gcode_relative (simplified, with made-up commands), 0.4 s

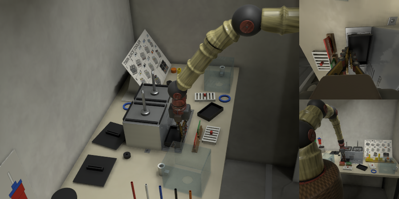R 585 393 54, 8 -11 -99, 78 63 0, 2. Base. Camera -421 1152 1164, 70 -42 -58, -57 -82 -10

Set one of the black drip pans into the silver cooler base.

G91 G1 X-0.3 Y-0.4 Z-1.0 A-0.1 B-0.1 C0.2 S0.3
